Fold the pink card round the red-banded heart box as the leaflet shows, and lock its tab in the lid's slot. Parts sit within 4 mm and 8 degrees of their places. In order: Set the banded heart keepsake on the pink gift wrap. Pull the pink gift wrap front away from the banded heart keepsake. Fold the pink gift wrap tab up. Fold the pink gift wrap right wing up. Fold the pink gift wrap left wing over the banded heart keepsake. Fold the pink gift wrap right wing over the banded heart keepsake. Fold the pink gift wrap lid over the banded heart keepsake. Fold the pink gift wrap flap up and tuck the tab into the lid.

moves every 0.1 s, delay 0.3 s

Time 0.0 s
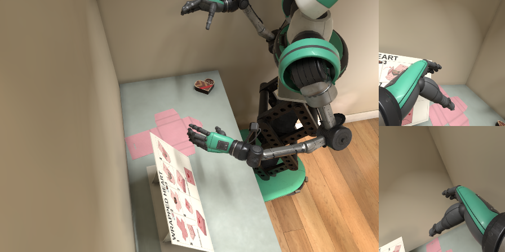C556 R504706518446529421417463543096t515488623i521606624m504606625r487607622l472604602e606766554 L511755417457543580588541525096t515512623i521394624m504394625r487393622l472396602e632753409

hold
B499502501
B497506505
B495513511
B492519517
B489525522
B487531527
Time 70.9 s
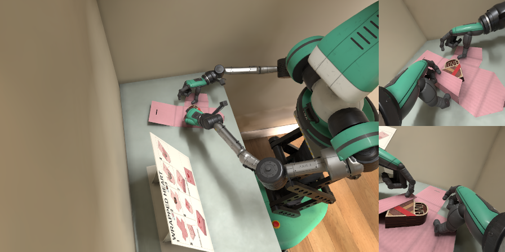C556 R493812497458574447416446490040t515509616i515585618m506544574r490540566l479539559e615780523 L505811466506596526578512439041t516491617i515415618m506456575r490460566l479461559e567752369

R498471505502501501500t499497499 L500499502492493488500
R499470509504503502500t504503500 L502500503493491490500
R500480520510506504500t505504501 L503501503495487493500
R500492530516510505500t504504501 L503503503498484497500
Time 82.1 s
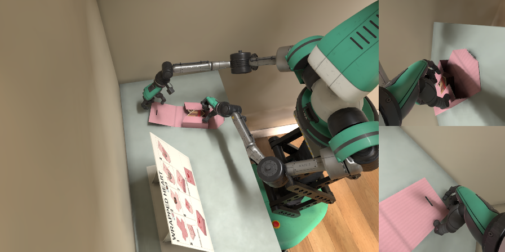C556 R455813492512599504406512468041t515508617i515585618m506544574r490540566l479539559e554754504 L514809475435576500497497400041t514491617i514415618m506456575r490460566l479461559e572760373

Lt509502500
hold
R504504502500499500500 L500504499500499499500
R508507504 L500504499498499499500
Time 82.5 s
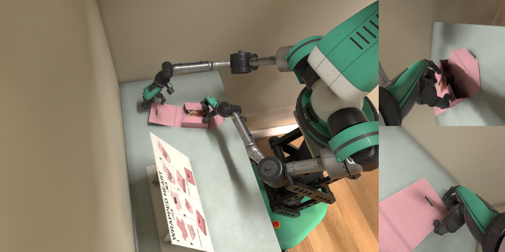C556 R455813492512599504406512468041t515508617i515585618m506544574r490540566l479539559e554754504 L514809475435576500497497400041t515491617i515415618m506456575r490460566l479461559e572760373

R512506504
R514500501 Lt508502500
R512493500
R507487500
R503484500
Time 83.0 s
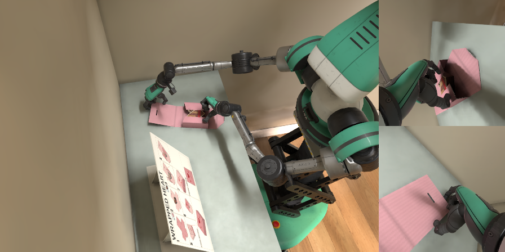C556 R458815493511599504406512468041t515508617i515585618m506544574r490540566l479539559e558757509 L513809475435576498497495400041t516492617i515415618m506456575r490460566l479461559e571759374

R504484500 Lt507502500
R506483500500499499500
R508483500 Lt506502501
R508483500499498500500
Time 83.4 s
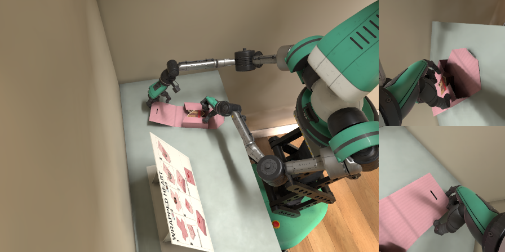C556 R461810492511599504406512468041t515508617i515585618m506544574r490540566l479539559e560757513 L513809475435576498497495400041t516492617i515415618m506456575r490460566l479461559e571759374

R509483500 Lt505501501
R509483500500498500500 Lt504501500
R509484500500498499500
R513482501499496500500 Lt504501500i501499501
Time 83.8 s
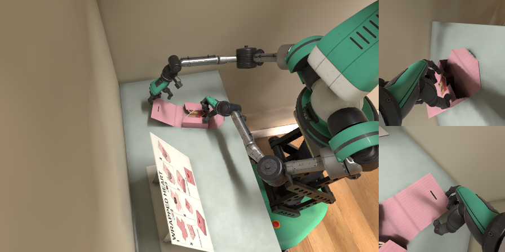C556 R464803493511599504407512466041t515508617i515585618m506544574r490540566l479539559e563756518 L513809475435576498497495400042t516492617i515415618m506456575r490460566l479461559e571759374

R518479503499494501500 Lt503501500
R522477504499493502500
R522478503499492502500i499500500 Lt502500500
R523482503499492502500
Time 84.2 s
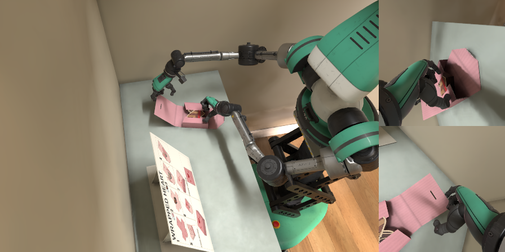C556 R469796493511599504408511462041t515508617i515585618m506544574r490540566l479539559e567755523 L513809475435576498498495400042t516492617i515415618m506456575r490460566l479461559e571759374

R525485504498491502500
R526487505498490501500
R526487505498490501500
R527491504498490502500i500500501
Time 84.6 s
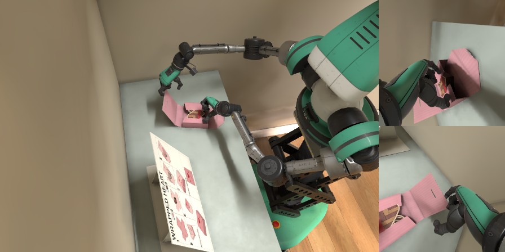C556 R479787494507600504413508452041t515508617i515585618m506544574r490540566l479539559e574753532 L514809475435576498498495400041t515492617i515415618m506456575r490460566l479461559e571759374

R528495504498490502500i501500501e526484523 Lt502500501i500499500
R529497505498491502500e526480522
R528498505497491502500i501499500e527476521
R526502505497491503500e526470520 Lt502500500
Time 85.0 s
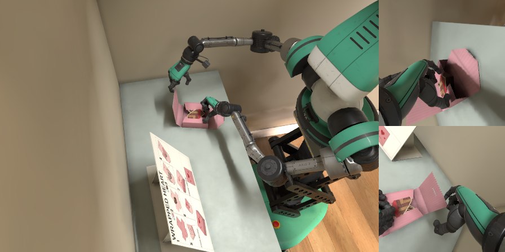C556 R490783495503600503420504440042t515508617i514586618m506544574r490540566l479539559e584748540 L514809475435576498498495400041t515491617i515414618m506456575r490460566l479461559e571759374

R524506504497491503500e524474516 Li501500500
R523508503496491502500e523493509 Lt502501500
R523513504494489501500e523521500 Lt502501500i501501499
R524522506492487499500i500499499e522536494
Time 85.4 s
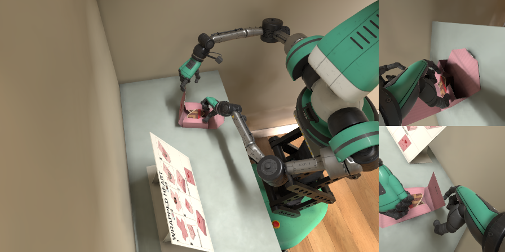C556 R501783496498600500429499430042t515508617i515586618m506544574r490540566l479539559e595737548 L514809475435576498498495400041t514491617i515414618m506456575r490460566l479461559e571759374

R517519505493490499500e515527494
R508510503 Lt502502500
hold
Li500500501
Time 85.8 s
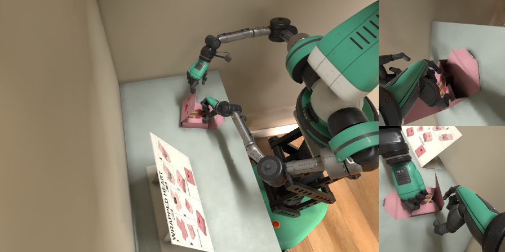C556 R510789497498599490441490420041t515508617i515585618m506544574r490540566l479539559e603747547 L514809475435576498498495400040t514491617i515415617m506456575r490460566l479461559e571759374

hold
Lt502501501
Ri499500501
L500502499
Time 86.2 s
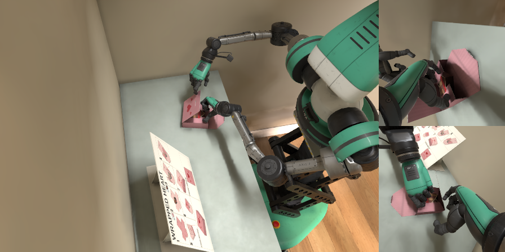C556 R511790497498599488443490419041t515508617i515585617m506544574r490540566l479539559e604748547 L514809475435576498498495400041t514492616i515415617m506456575r490460566l479461559e571759374

R500501499 L508497498502498498500
R502502499 L518490496505496496500
R504504500 L522485495509492493500t502500500
R506505500499500499500i501500500 L519484495512488491500i500499500
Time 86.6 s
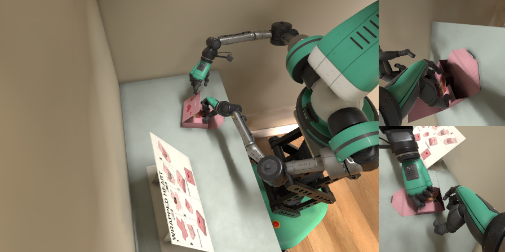C556 R511790497498599489443490419041t515508617i514585618m506544574r490540566l479539559e604747547 L515809475436577498499496400041t514492617i515415618m506456575r490460566l479461559e572760373

R506507500498499499500 L513487495514485491500t500499500
R505509500498499499500 L507490496515484491500
R505510500498500499500 L503493495515483490500t499500500i500501500
R505509500498500499500 L502493495515483490500i500501500
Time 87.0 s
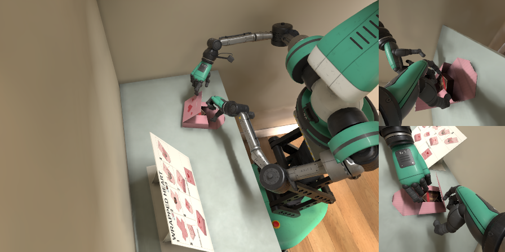C556 R513792497499599487443489419041t515508617i515585618m506544574r490540566l479539559e605749547 L523803473445584502514511402042t516492617i515414618m506456575r490460566l479461559e576765368

R505509500498500499500 L501494494515483491500
R505509500498500499500 L500495495515483492500
R504509500498500499500 L500496495516483492500
R503508500497499499500i500500499 L499497495516483493500
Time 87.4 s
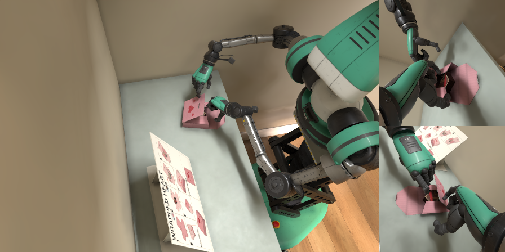C556 R515796497501599484443487419041t515508617i515585618m506544574r490540566l479539559e607752546 L524801471456590509539527412041t515492617i515415618m506456575r490460566l479461559e582773366

R503508500497499498500 L497500494516483495500
R502508500 L495503494516482497500
R502509500498500499500i500499500 L493505494516482499500i500499500
R502508500498500499500 L491507495516482501500
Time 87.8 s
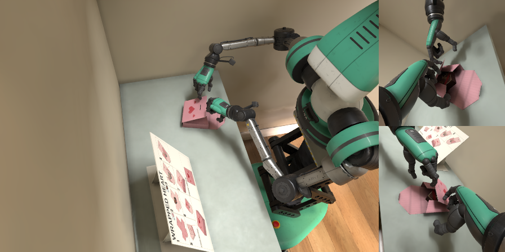C556 R517800497502598480443485419042t515508617i515586617m506544574r490540566l479539559e608754545 L524800470463591520562540432041t515492617i515416618m506456575r490460566l479461559e592781367

R502508500498499499500 L489509495517482502500e532516517
R502507500498499499500i500498500 L489510494517481502500e529512517
R502506500499500499500 L490512495515483502500e522508515
R501505500i500498501 L491514496513485502500e515504513
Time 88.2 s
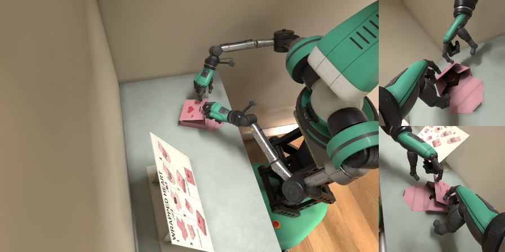C556 R518803497504597477444483419042t515508617i515586617m506544574r490540566l479539559e609756544 L520802468457585530576552461041t515492617i515415618m506456575r490460566l479461559e605788372

R501506500 L494515498509490502500e508502509
R501505500 L496514499504495501500e502500503
R501505500 L498514501501498500500e497499500
R501505500i501500500 L498513501e495499498
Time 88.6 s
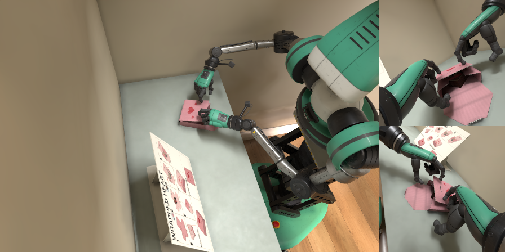C556 R518805497505597476444483419041t515508617i515584618m506544574r490540566l479539559e609757543 L516807466449578536580558488041t515492617i515415618m506456575r490460566l479461559e611790377

R501504500 L500509500e497499498
L500504500e499500498
Ri499501499
hold
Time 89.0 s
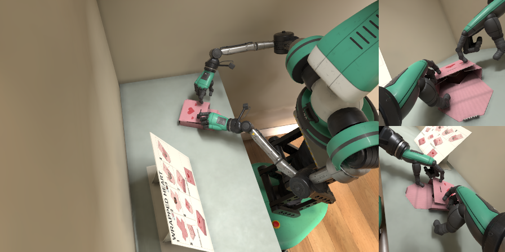C556 R519807497505597476444483419041t515508617i516584618m506544574r490540566l479539559e609758543 L516812467448577536580559490040t515490617i515415618m506456575r490460566l479461559e610790377

hold
R494500500497506504500 L499503499t500503500
R488502500493513508500 L499504499e496498496
R485503500491517510500 L499505499t499504500e493498495
R483503500491518511500 L499506500i499501500e494498495
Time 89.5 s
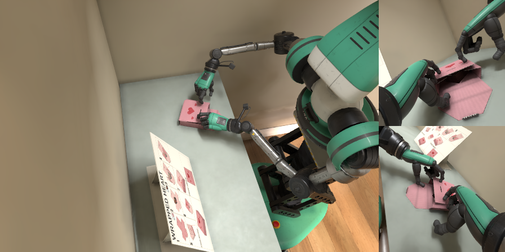C556 R518807497504597476443483420041t515508617i515585617m506544574r490540566l479539559e610759542 L516812467448578536580559490040t515490617i515414618m506456575r490460566l479461559e610790377

R483504495492514511500 Li500501500e497499497
R485505490493509509500 L499506499t499506501i500501500
R489504486495504505500
R493502486
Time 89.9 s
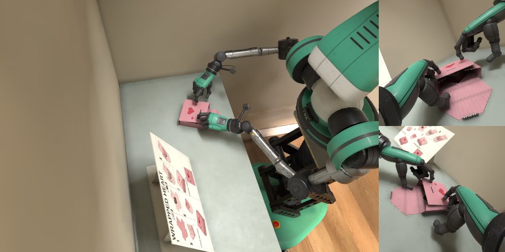C556 R511808496483593466430465438041t515508617i515585617m506544574r490540566l479539559e617767537 L516812467448578536580559490039t515489616i515414618m506456575r490460566l479461559e607789375

R497500489 Lt499507501
R498500493
R498500495t500501500 Lt499508501i500501500
R498500495
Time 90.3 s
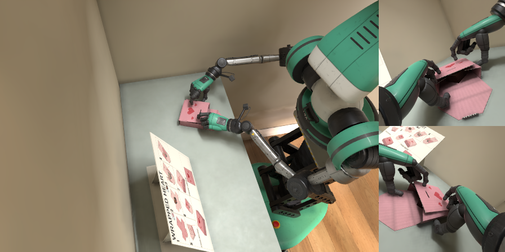C556 R507809490476589462430457443041t515508617i515585617m506544574r490540566l479539559e616771534 L516812467448578536581558490039t516489617i515414618m506456575r490460566l479461559e607789375

hold
Rt501501500 Lt498509500
hold
hold
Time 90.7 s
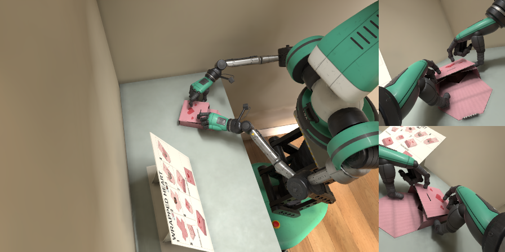C556 R507809488476589462430457443041t515508617i515585617m506544574r490540566l479539559e616771533 L516812467448578536581558489039t516490617i515415618m506456575r490460566l479461559e607789375

Lt498509500
Lt498510500
R499500498
R499500497
R499500497
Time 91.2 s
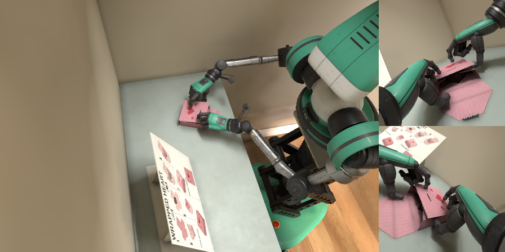C556 R507809488476589462430457443041t515509617i515585617m506544574r490540566l479539559e616771533 L516812467448578536581558490040t515490617i515415618m506456575r490460566l479461559e607789375

hold
Rt501500500
Lt498509499
hold
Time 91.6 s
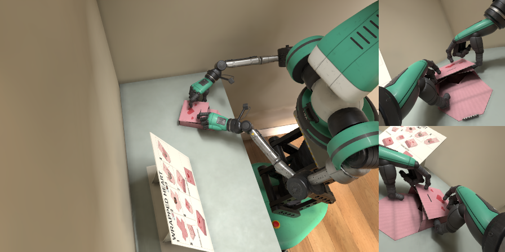C556 R507809487476589462430457443041t515508617i515585617m506544574r490540566l479539559e615771533 L516812467448578536581558490040t515491617i515415618m506456575r490460566l479461559e607789375

hold
R499501499 Lt498510499
Lt498511499
Li500501499
R500500500
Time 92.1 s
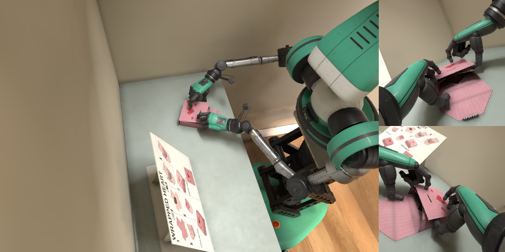C556 R507809487476589462430457443041t515508617i515585617m506544574r490540566l479539559e615771533 L516812467448578536580558490040t515491616i515415618m506456575r490460566l479461559e607789375

R501499507e503496503 Lt498510500
R501496514 Li500499500
R497487516503501495500 L501505499i500499501
R491479512505502489500 Lm501500499
